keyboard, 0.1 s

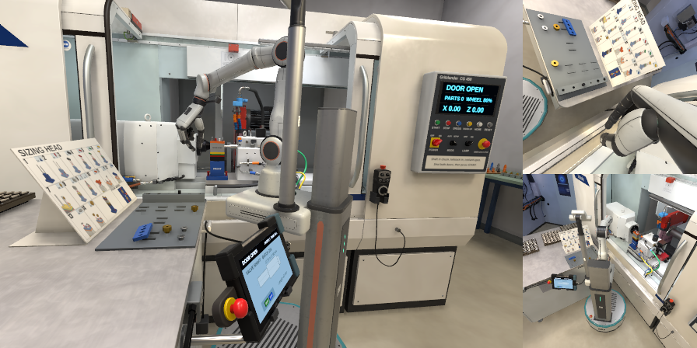R -307 122 1205, 15 93 35, -76 33 -56, 2, tips 21 50 177, 22 83 178, 9 62 105, -14 57 94, -30 55 84. Base. Camera 1273, 1 20 98, 100 -4 0

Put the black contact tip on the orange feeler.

> a4 f10 s15 k1 q7 j1
